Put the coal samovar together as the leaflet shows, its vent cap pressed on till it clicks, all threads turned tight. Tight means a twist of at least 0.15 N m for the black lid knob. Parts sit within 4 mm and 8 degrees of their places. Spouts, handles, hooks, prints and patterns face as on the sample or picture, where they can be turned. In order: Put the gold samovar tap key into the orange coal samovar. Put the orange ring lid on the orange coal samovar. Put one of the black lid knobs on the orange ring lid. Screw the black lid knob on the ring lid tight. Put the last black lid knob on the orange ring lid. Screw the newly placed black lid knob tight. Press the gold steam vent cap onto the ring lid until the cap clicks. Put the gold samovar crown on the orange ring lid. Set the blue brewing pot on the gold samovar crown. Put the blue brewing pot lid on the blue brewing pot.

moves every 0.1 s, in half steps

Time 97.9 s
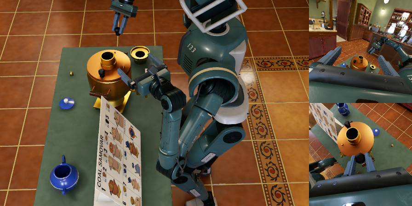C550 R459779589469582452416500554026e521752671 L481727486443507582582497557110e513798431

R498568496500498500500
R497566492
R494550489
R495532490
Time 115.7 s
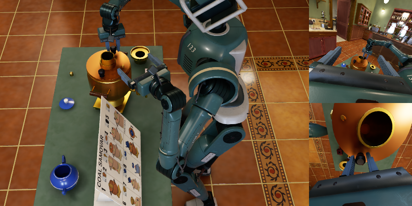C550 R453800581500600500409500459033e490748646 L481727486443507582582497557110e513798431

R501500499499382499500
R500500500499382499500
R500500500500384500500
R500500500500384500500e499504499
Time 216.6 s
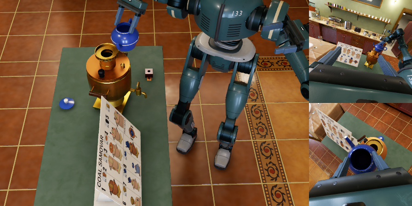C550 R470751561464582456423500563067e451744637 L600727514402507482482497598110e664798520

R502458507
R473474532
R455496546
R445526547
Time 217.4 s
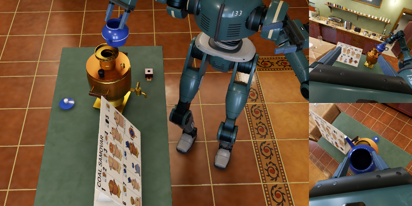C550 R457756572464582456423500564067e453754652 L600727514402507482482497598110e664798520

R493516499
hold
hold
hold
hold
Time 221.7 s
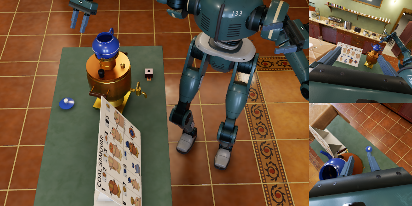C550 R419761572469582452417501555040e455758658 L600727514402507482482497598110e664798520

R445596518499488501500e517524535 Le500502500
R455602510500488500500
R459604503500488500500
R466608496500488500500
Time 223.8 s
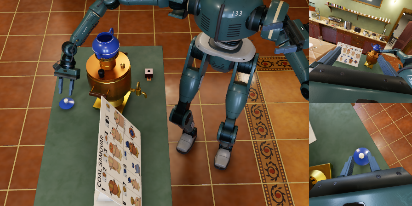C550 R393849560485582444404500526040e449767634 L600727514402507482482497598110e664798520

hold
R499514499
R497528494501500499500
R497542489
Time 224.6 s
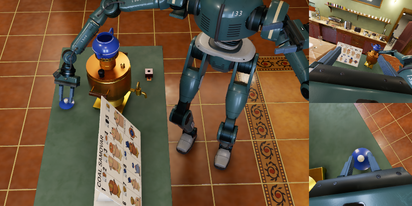C550 R392858557485582445404500526040e450773627 L600727514402507482482497598110e664798520

hold
hold
R500500500500500500460
hold
hold
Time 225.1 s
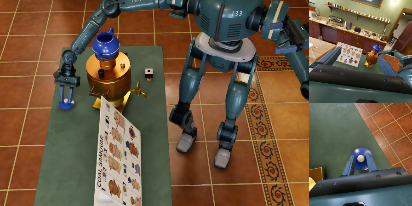C550 R392859557485582445404500527031e450774627 L600727514402507482482497598110e664798520

hold
hold
hold
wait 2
R500486500
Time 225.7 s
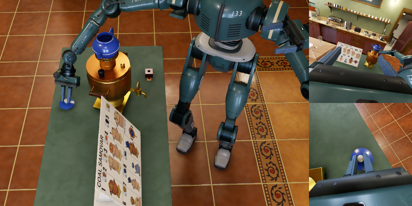C550 R392859557485582445404500527019e450774627 L600727514402507482482497598110e664798520

R499466501
R503436508
R509414517
R515400525
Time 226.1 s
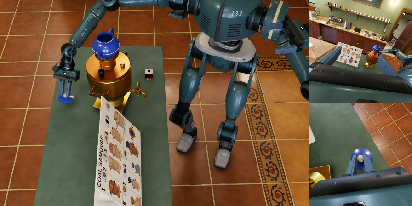C550 R393847558485582445404500527019e449766634 L600727514402507482482497598110e664798520

R518394528
R521392530
R521390530
R524390530
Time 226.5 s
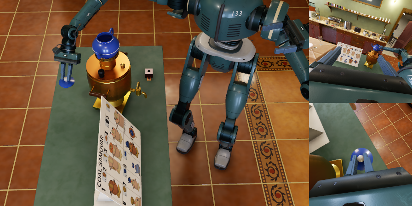C550 R397825565485582445404500527019e452761650 L600727514402507482482497598110e664798520

R525390526
R529390522
R532390519
R535392516
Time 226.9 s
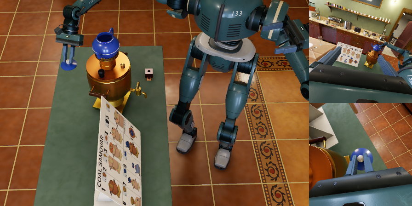C550 R403802570485582445404500527019e456761660 L600727514402507482482497598110e664798520

R536392514
R537392513
R539390511
R544392508
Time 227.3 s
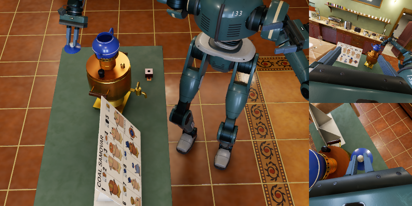C550 R411780573485582445404500527019e457761662 L600727514402507482482497598110e664798520

R550394505
R557400503
R565406500
R578420496
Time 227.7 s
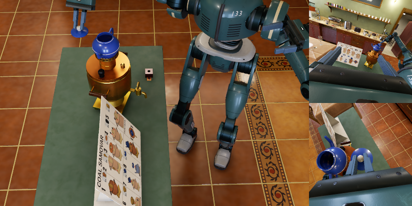C550 R422759574485582445404500526019e456759659 L600727514402507482482497598110e664798520

R590436491
R598462485
R600484481
R581502480
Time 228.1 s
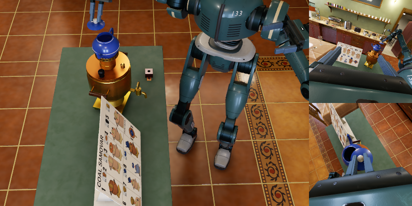C550 R439750572485582445404500526019e454756656 L600727514402507482482497598110e664798520

R557512479
R532514483
R514512488
R504508496
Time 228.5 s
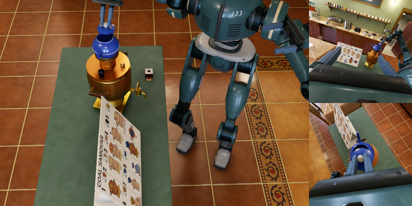C550 R450753568485582445403500526019e454756655 L600727514402507482482497598110e664798520

hold
hold
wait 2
R497500489
R493502478
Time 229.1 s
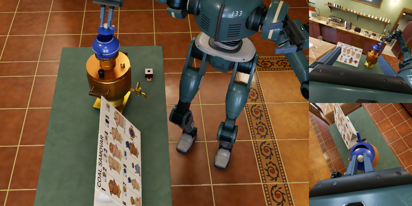C550 R450753567486582445403501526019e454756655 L600727514402507482482497598110e664798520

R492506471
R493512472
R495518482
R498520493
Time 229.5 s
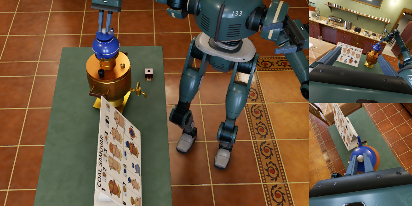C550 R448756562486582445403501526019e453755652 L600727514402507482482497598110e664798520

R499516501
R500512503
R501508501
hold
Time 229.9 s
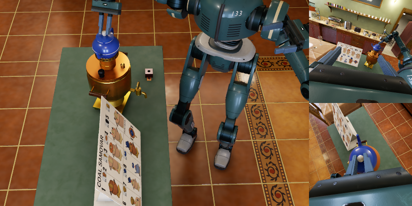C550 R448758562486582445403500526019e453756653 L600727514402507482482497598110e664798520

hold
hold
R500500500500500500514
hold
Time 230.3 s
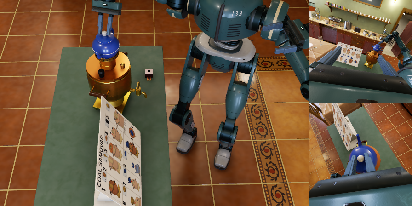C550 R448758562486582445403500526029e453756653 L600727514402507482482497598110e664798520

hold
hold
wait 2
R502490504
R502476510
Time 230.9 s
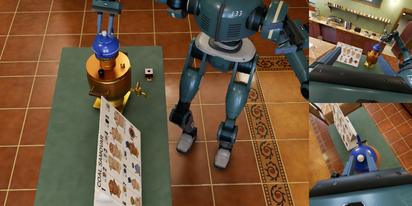C550 R448757562486582445403500526033e453756653 L600727514402507482482497598110e664798520

R503458514
R503444517500500500540
R505428521500500500540
R507418528500500500540
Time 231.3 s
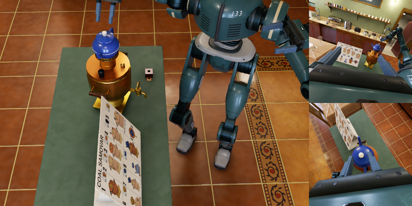C550 R449745566485582445403500526047e452753650 L600727514402507482482497598110e664798520

R510418531500500500540
R510428531500500500540
R507446525501502501540
R503462517500502500540
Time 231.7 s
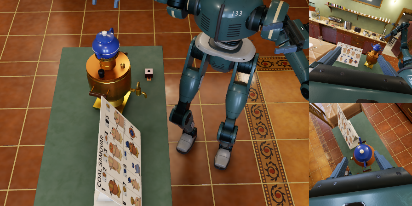C550 R451731572485582445404500527083e451748644 L600727514402507482482497598110e664798520

R502476510500500500500
R502484507
hold
hold
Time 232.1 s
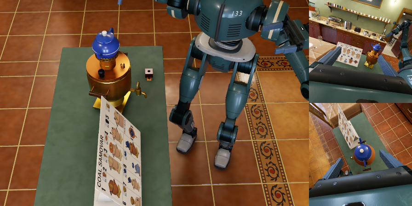C550 R451728574485582445403500526109e451747643 L600727514402507482482497598110e664798520

hold
hold
hold
hold
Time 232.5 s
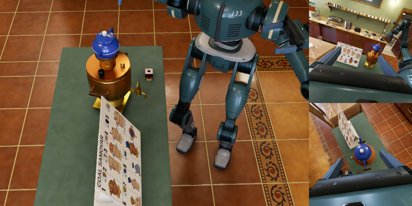C550 R451728573485582445403500526109e451747643 L600727514402507482482497598110e664798520

hold
hold
hold
hold
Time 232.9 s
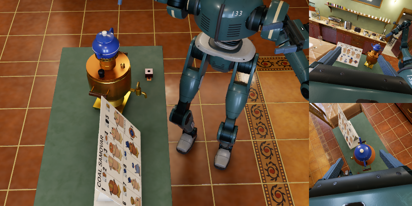C550 R451728573485582445403500526109e451747643 L600727514402507482482497598110e664798520

done
